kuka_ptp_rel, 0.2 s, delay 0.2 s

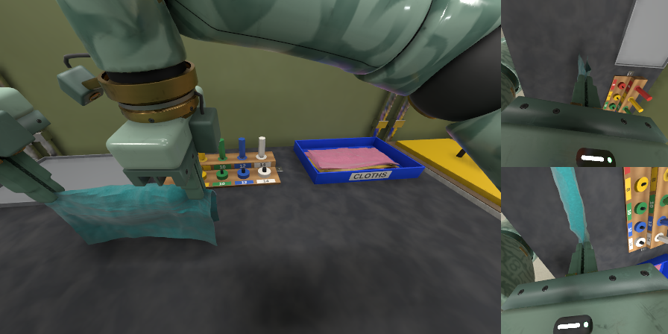R joints 143 3 -80 93 -114 126 -34, 474 51 154, 16 -3 -99, 98 -11 16, 2. L joints 154 60 -93 119 159 -126 10, 489 259 154, 17 -2 -99, 98 -11 17, 2. Torso joints 76. Base. Head -6 36. Camera 291 -9 317, 81 -8 -58, -10 -100 0

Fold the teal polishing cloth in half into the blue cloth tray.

R: PTP_REL {A1 0.42, A2 0.58, A3 0.00, A4 0.60, A5 -0.19, A6 0.02, A7 -0.04}
R: GRIP(0.3)
L: PTP_REL {A1 0.26, A2 -0.38, A3 0.28, A4 -0.15, A5 -0.15, A6 0.14, A7 0.19}
L: GRIP(0.0)
